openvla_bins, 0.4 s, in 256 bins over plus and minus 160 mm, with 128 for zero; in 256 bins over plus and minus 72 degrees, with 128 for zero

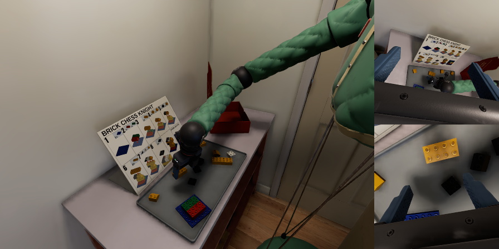R -12 189 751, -14 75 65, 74 -36 57, 82. L -233 -161 227, -30 22 93, 59 -72 36, 110. Camera 1437, -4 -87 -50

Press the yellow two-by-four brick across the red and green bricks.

123 124 152 131 126 130 190 128 129 127 128 128 128 255
